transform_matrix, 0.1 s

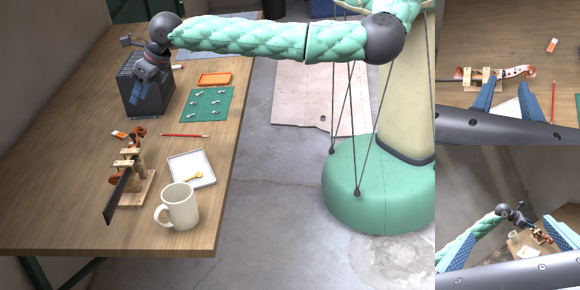R 681 -62 1302, 79 61 -7, 58 -78 -24, 110. L 1024 150 1032, 47 -28 -83, -73 -65 -20, 36. Camera 1303 1313 1643, -31 -76 -57, -87 47 -16
right matrix: 0.204 0.580 0.789 0.681 -0.153 -0.777 0.611 -0.062 0.967 -0.245 -0.070 1.302; gripper: 0.110
left matrix: 0.485 -0.734 0.475 1.024 -0.706 -0.649 -0.282 0.150 0.516 -0.198 -0.834 1.032; gripper: 0.036

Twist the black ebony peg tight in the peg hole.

done
